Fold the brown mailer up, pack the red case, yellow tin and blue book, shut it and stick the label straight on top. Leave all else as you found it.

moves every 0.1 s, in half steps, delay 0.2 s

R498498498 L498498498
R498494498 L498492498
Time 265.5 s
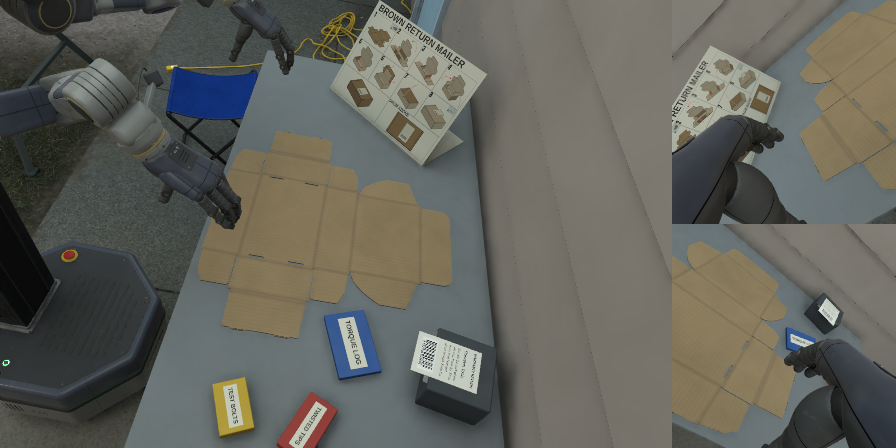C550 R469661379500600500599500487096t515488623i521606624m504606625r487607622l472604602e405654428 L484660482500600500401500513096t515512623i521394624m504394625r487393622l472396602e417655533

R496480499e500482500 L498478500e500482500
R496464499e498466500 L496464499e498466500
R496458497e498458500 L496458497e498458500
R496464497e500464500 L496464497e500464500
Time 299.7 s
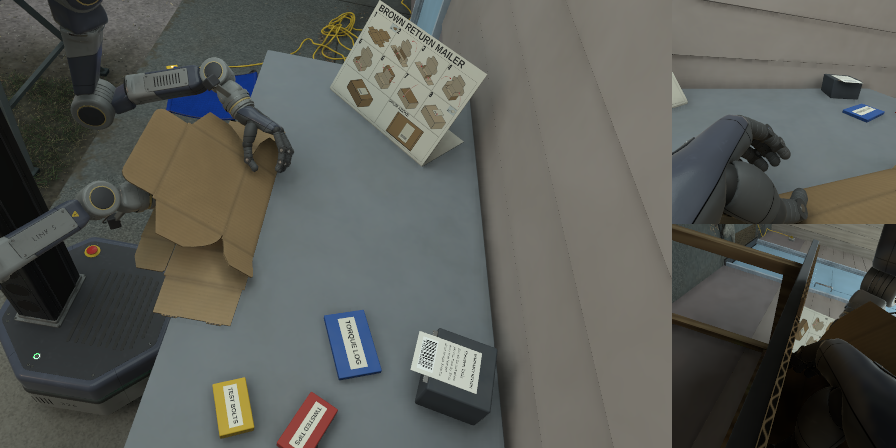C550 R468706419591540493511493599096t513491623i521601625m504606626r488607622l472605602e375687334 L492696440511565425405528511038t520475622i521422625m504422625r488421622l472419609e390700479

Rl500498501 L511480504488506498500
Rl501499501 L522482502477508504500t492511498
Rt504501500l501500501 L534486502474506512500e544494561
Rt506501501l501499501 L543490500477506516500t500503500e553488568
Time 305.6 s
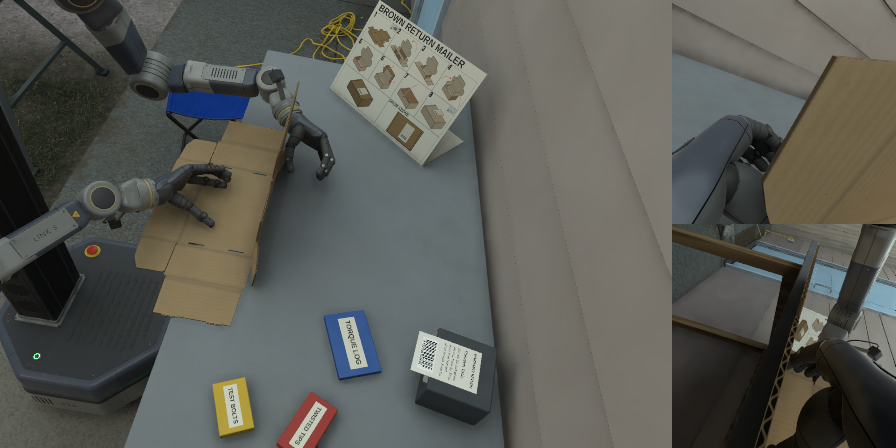C550 R468706420591540494510493599096t513490622i521599626m504606626r488607622l472603603e375687333 L513692437492537407401509512048t514485624i521422625m504422625r488421622l472419609e417693502

Rt505501501 L457490502512498488500t501500500e458514486
Ri505491502 L459494503513498486500
Rt503502500 L461498501513498486500
Rt505501500 L465502502515498486500
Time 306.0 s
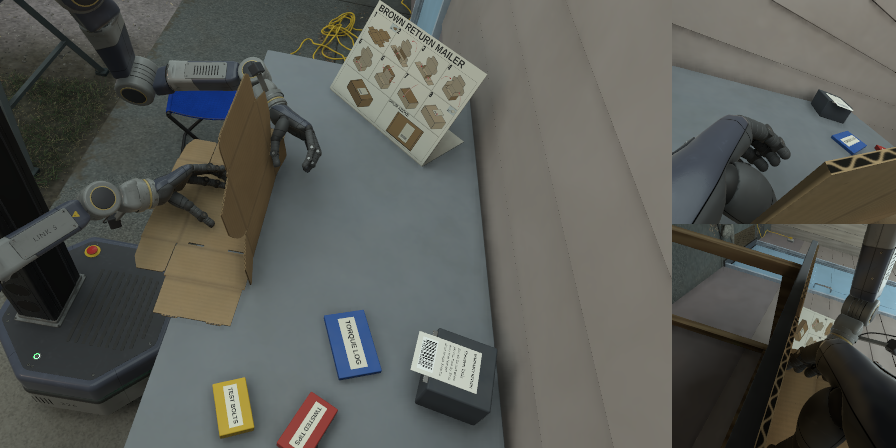C550 R468706420591540494510493599096t513490623i521599626m504606626r488607622l472603603e375687333 L505690439497545411402515511047t515484624i521422625m504422625r488421622l472419609e408696499

Rt506501500 L467504500515498486500t500501500
L469506501513498486500t500502500
Rt505501501 L473510501512496490500
Rt506501501 L478510500516496493500
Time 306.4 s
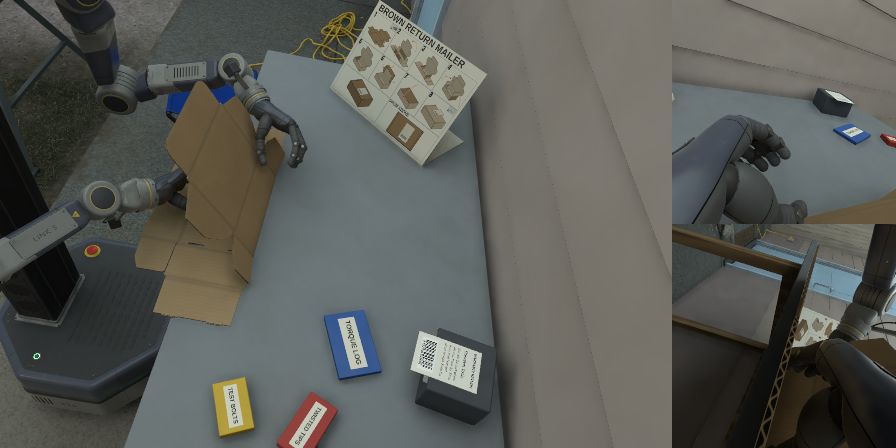C550 R468706420591540494510493599096t513490622i521600626m504606626r488607622l472603603e375687333 L498690439503553415403523511047t515483624i521422625m504422625r488421622l472419609e399699492

Rt505501501 L482508499515496495500
Rt505501500 L486506500511498496500t500503500
L492506501507498497500
Rt501502500 L494506499504498499500
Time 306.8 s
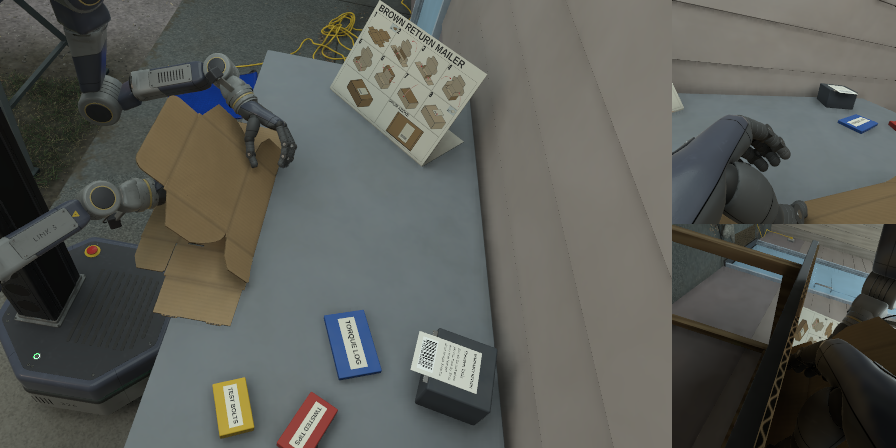C550 R468706420591540493510493599096t513490623i521599626m504606626r488607622l472603603e375687333 L493692440510561421405529511047t515484624i521422625m504422625r488421622l472419609e392700482

Rt505501500 L496512499502500498500t499504501
Rt501502500 L498520498
Rt506501501 L498526498t497506501
Rt501502501 L498526498
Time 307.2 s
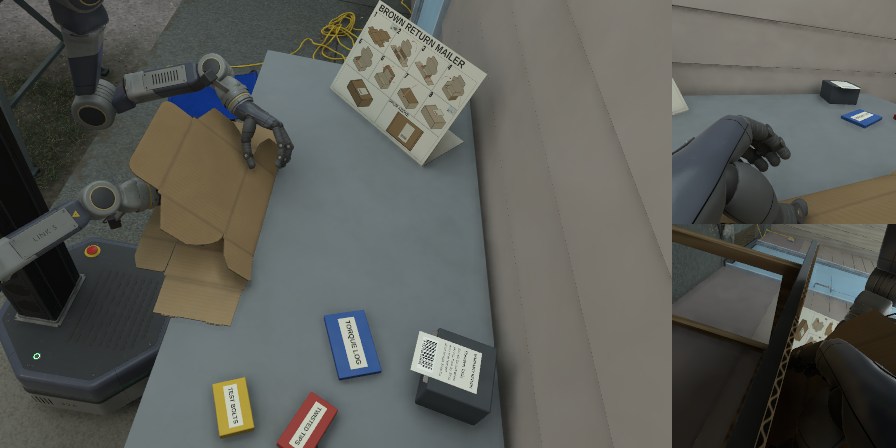C550 R468706420591540493510493599096t513491622i521600626m504606626r488607622l472603603e375687333 L492693440512564425405531511046t516483624i521422625m504422625r488421622l472419609e390700479

Rt506501501 L500528498t493511500
Rt501502500 L501530496502500500500t491513500
Rt506501500 L499530494t487515500
Ri505492502 L499530494t485517500
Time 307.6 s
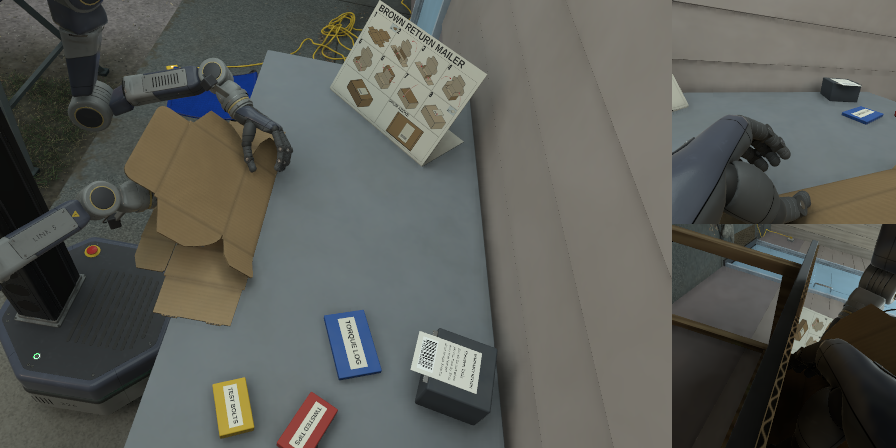C550 R468706419591540493510493599096t513491623i521600626m504606626r488607622l472603603e375687334 L491697441512564424405531511040t523477624i521422625m504422625r488421622l472419609e389700477

L499530492t483519499
Rt505501501 Lt482521499
Rt506500501 Lt480523499
Rt505501500l498502499 Lt478525498
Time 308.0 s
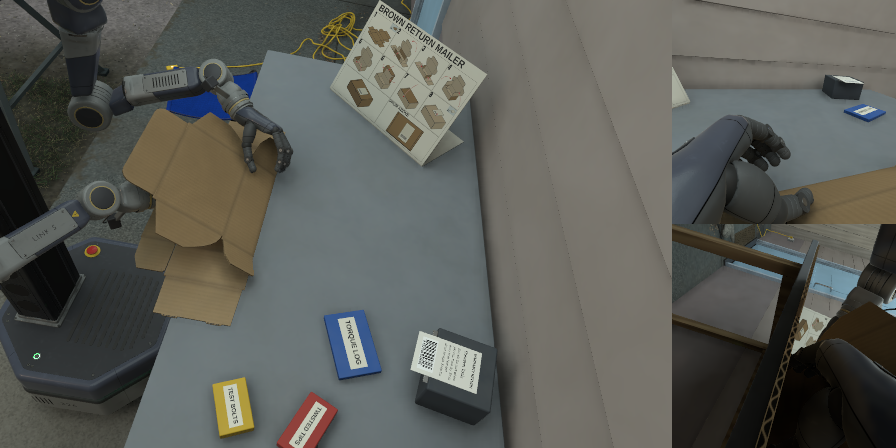C550 R468706419591540493510493599096t513491623i521600626m504606626r488607622l473603603e375687334 L492698441512565425405530510039t526476624i521422625m504422625r488421622l472419609e389700477

Rt504501500 Lt476526498
Rt501501500i505493502 Lt475526497
Rt506501500i505493501 Lt474527496
Lt472527495
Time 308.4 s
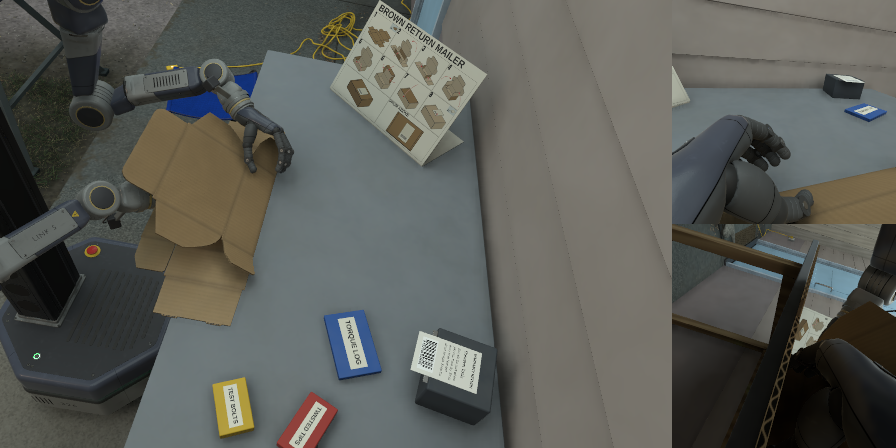C550 R468706419591540493510493599096t513491623i521600626m504606626r488607622l473604602e375687334 L492698441512565425405529510041t525478624i521422625m504422625r488421622l472419609e390700478

Ri505495501l498501500 Lt472528494
Rt504501500i505497500 Lt472527494
Rt506500500i506498500 Lt473525494
Ri506500500 L495534495t475523495
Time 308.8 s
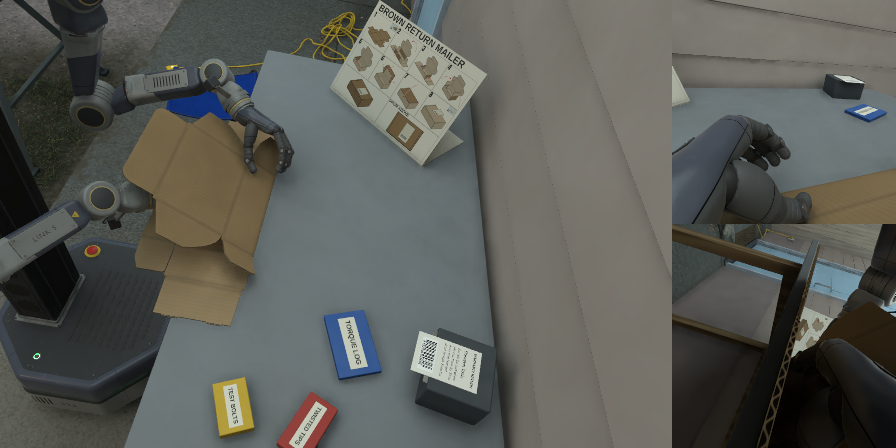C550 R468707419591540493510493599096t513491622i521599626m504606626r488607622l472605602e375687334 L492697440512565425405528510042t522479625i521422625m504422625r488421622l472419609e390700478

Rt506500501i506501500 L493538495t476521495
Ri506502500l497501499 Lt476519495
Ri506503499 L495536495t477518495
Ri507504499 Lt477518496
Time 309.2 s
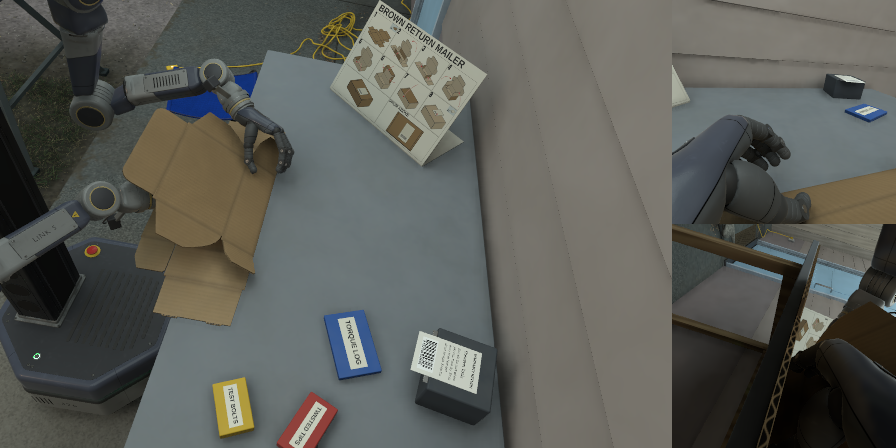C550 R468707419591540493510493599096t513491622i521599626m504606626r488607622l473604602e375687333 L492697440512565425405528509042t522479625i521422625m504422625r488421622l472419609e390700478

Ri507504499l497502499 Lt477519497
Rt506499499i507504498
Rt501499499i507505498
Rt505499499 Lt475521498
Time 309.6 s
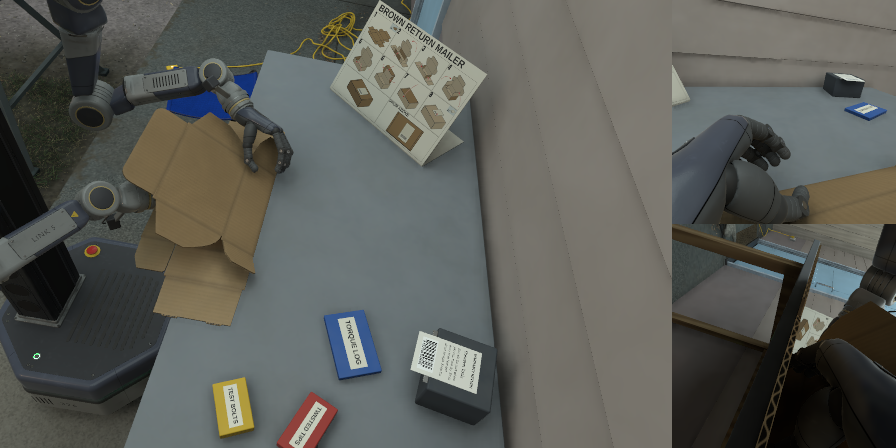C550 R468707419591540493511494599096t513492623i521602625m504606626r488607622l472604603e375687333 L492698441511565425404528510036t524473622i521422625m504422625r488421622l472419609e389700478

Ri507505498
Rt506499500i508506498
Ri508507497
hold
Rt506498500i508507497
Rl497500500 Lt475520498
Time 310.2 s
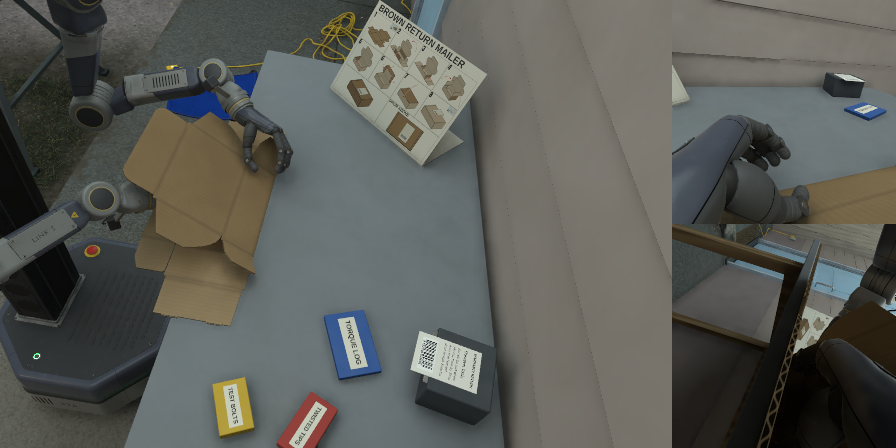C550 R468707419591540493511494599096t513493623i521603625m504606626r488607622l472605602e375687333 L492698441511565425405528510036t524473622i521422625m504422625r488421622l472419609e389700478

Rt506497500
Ri508508497l497499500
Rt506497499 Lt474520498
Rt501498499i508509497
Rt505497499
hold
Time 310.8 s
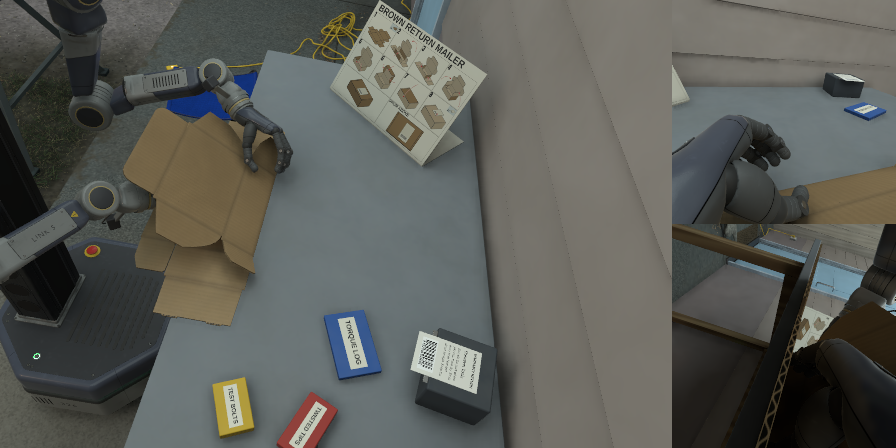C550 R468707419591540492511494599096t513493623i521606624m504606626r488607622l472603603e375687334 L491698441511565425405528510036t523473622i521422625m504422625r488421622l472419609e389700478

Rt506497499l497503498 Lt474520497
hold
Rt506497499
hold
Ri508504498l498504497
Rt506496499i508503498 Lt474521498
Ri508502499
Ri507498501l497504497
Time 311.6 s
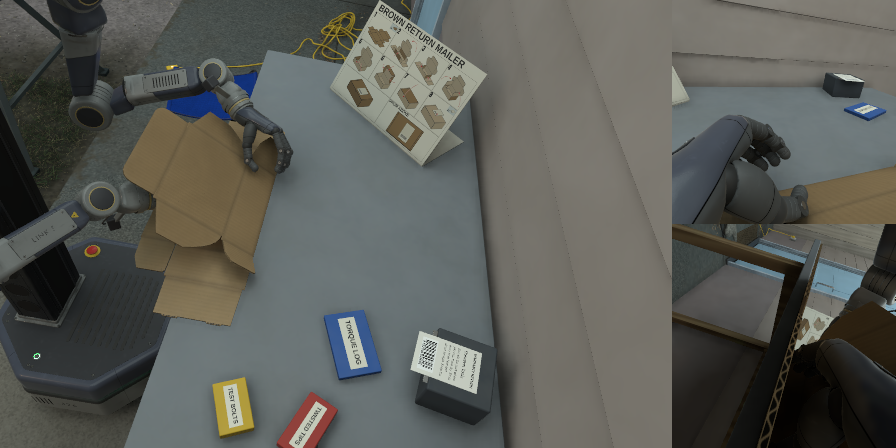C550 R468707419591540492511494599096t513493623i521607623m504606626r488607622l472603603e375687333 L491698441511565425404528510035t523472621i521422625m504422625r488421622l472419609e389700478

Rt506496499i506495502l497504497
Ri506493503l497504497 Lt473520498
Rt506496499l497504497
Ri506492503l497504496
Rt506496499l497505496
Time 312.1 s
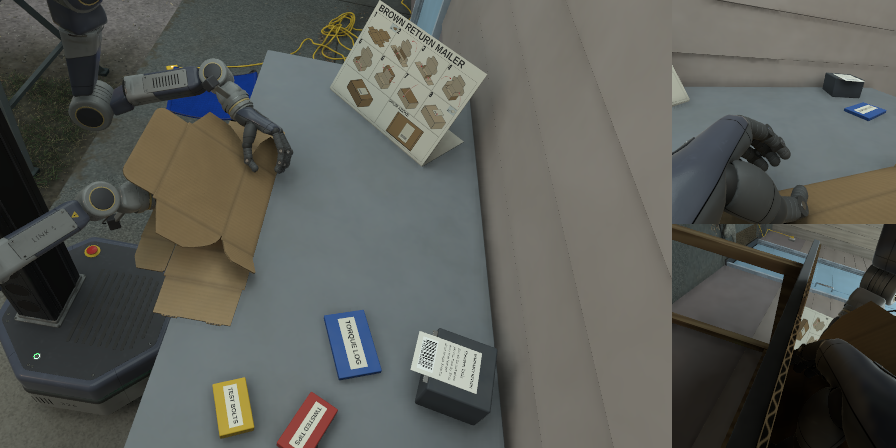C550 R468707419591540493510494599096t513491623i521606624m504606626r488607622l472604603e375687333 L491698441511565425404528510036t523473621i521422625m504422625r488421622l472419609e389700478

Rt504497499i506492502l497505496
Rt505497499l497505496
Rt506497499l497505496
Rt506497499i505492502l497505496
Ri505491502l497505496
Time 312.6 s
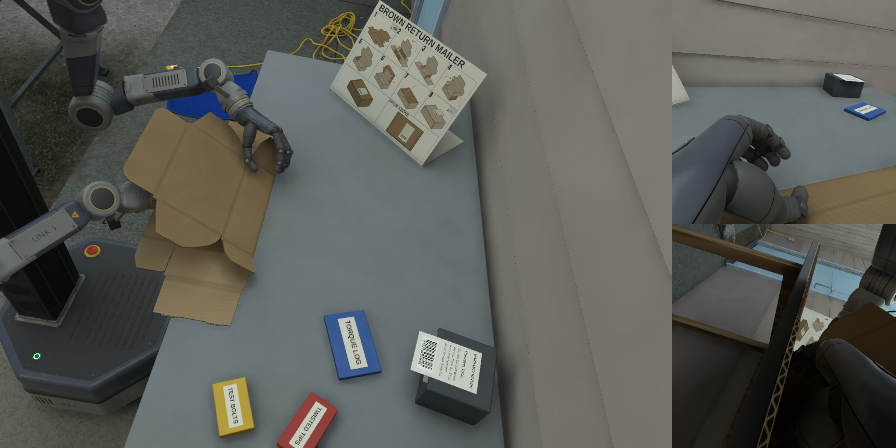C550 R468707419591540493510493599096t513490622i521605624m504606626r488607622l472605602e375687333 L491698441511565425404528510036t523473622i521422625m504422625r488421622l472419609e389700478

Ri505490503
Ri505488503l497504496 L499530494
Ri505487503l497504496 L499514494
L499498496t473519497
Rt503498499 L502484498497502493500t475519497
Ri504488503l498503497 L508476503492504497500
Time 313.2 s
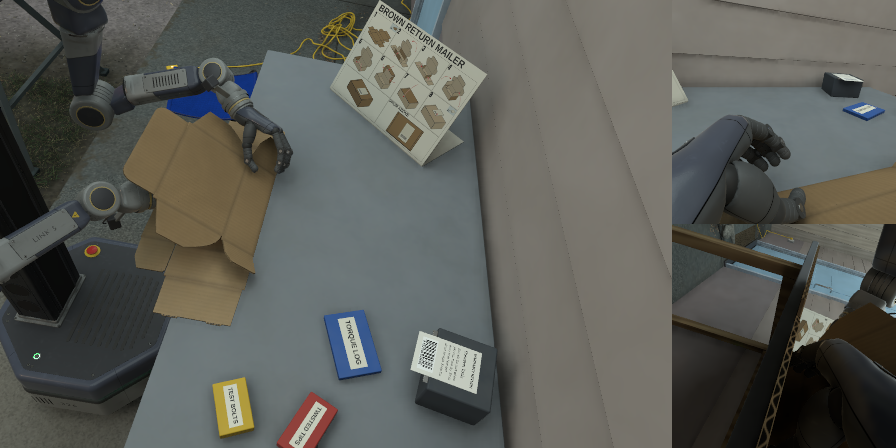C550 R468707419591540494510493599096t513489622i521603625m504606626r488607622l471607601e375687333 L491697440511566425405528511037t517474622i521422625m504422625r488421622l472419609e390700479

Rt506498500 L515478505482506501500t488514497
Rt504498500l500499500 L526484501474508508500t493509498
Rt504499500l501498501 L539488499476506512500t499504499e549488570
Rl501498501 L545490498479504517500t502501500
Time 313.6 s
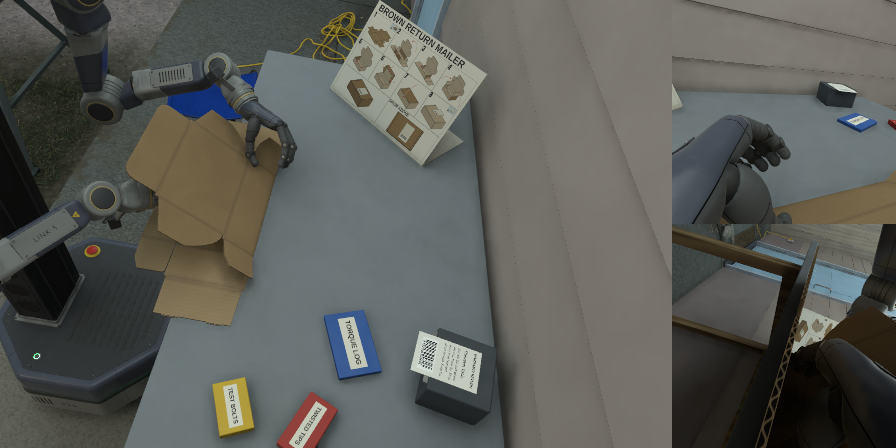C550 R468706420591540494510493599096t513488622i521601625m504606626r488607622l470607600e375687333 L494692440507559420404527511052t497489619i521422625m504422625r488421622l472419609e393700484

Rt505500500l501500500 L545496498480504519500t505499501
L548502494482504519500t508498502
Rt503500500 L552508495483502515500t510498503
Rt505500500 L550512495486500512500t514496504
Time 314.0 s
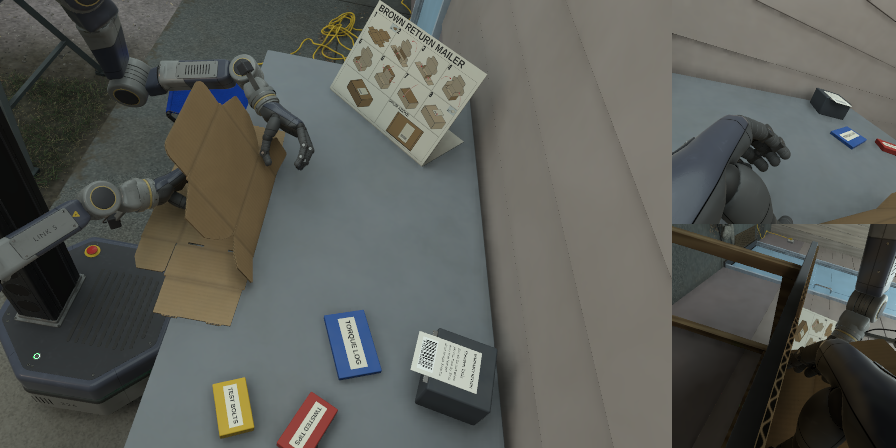C550 R468706420591540494510493599096t513488622i521601626m504606626r488607622l472602603e375687333 L503690439497547412402516512054t499491619i521422625m504422625r488421622l472419609e405697499

L541516495490498508500t511495503
Rt504501500i504490502 L529516495493500505500t507496502
Rt505501500
hold
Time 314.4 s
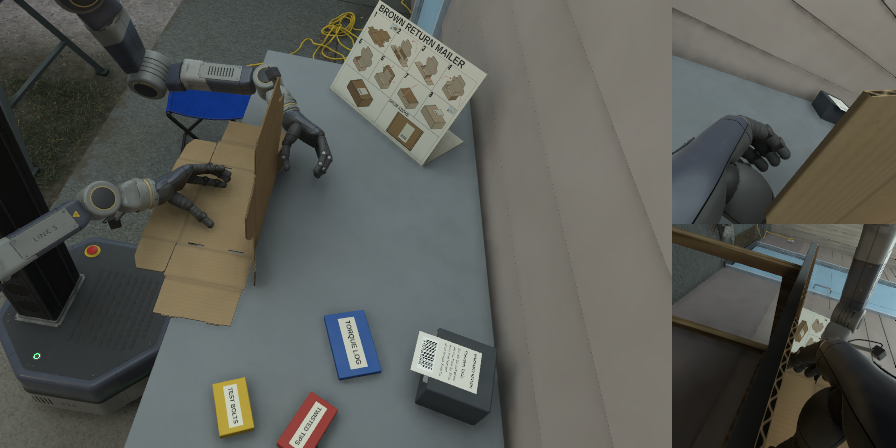C550 R468706420591540494510493599096t513488622i521601626m504606626r488607622l472604603e375687333 L512692438492538408401509512051t512488623i521422625m504422625r488421622l472419609e416693503

L498500500500498500500
hold
Rt503501501
Rt503502501
